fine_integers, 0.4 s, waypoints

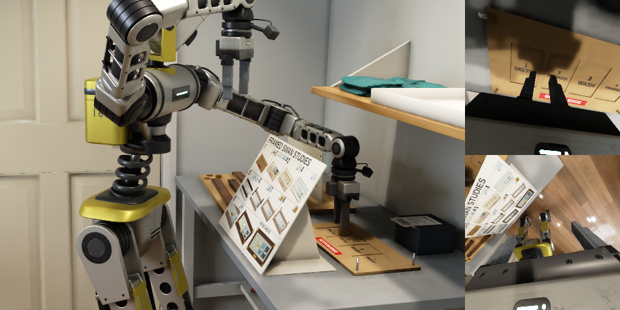R 303 -157 435, 0 0 -100, 0 -100 0, 110. L 503 222 49, 0 0 -100, 56 -83 0, 27. Base. Camera 743 -1606 600, -29 94 -20, 95 30 3
30323,-15718,43472,-31411,1,1,11000,50272,22247,4886,30008,9212,17,2694,0,0,0

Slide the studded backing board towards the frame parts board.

30271,-15738,43514,-31411,1,-1,11000,50248,22118,1811,30115,9049,25,2694,0,0,-9
